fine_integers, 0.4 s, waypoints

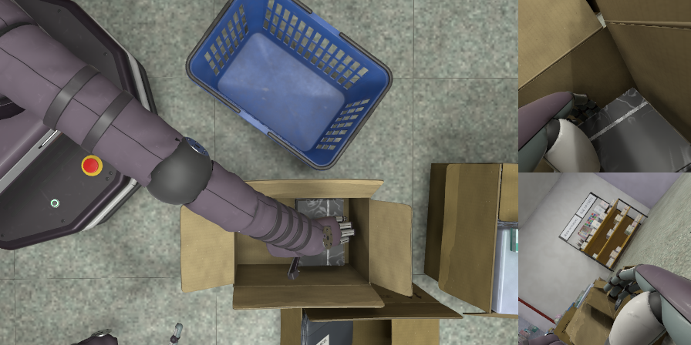R 680 -51 292, -5 99 14, 100 5 4, 114, tips 15 -24 137, 21 109 141, 4 109 141, -13 110 136, -28 111 118. L 745 312 76, 6 -3 -100, -71 -71 -2, 114, tips 16 26 135, 20 -118 136, 4 -118 135, -13 -118 131, -28 -113 116. Camera 473 316 1076, 3 0 -100, 71 70 2
68013,-5110,29240,-10551,-11539,-12602,11420,1511,-2436,13742,2105,10921,14064,394,10946,14055,-1255,10998,13595,-2808,11107,11815,74511,31195,7553,28911,-12027,1086,11420,1591,2581,13535,2032,-11813,13561,358,-11848,13524,-1261,-11849,13128,-2831,-11313,11625

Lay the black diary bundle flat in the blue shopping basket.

67999,-5119,29244,-10549,-11557,-12611,11420,1511,-2436,13742,2105,10920,14064,394,10946,14055,-1255,10998,13595,-2808,11107,11815,74223,30856,12030,28963,-11899,1072,11420,1513,-1031,14266,1972,-9194,14023,384,-10440,13683,-1173,-11049,13295,-2834,-11317,11622
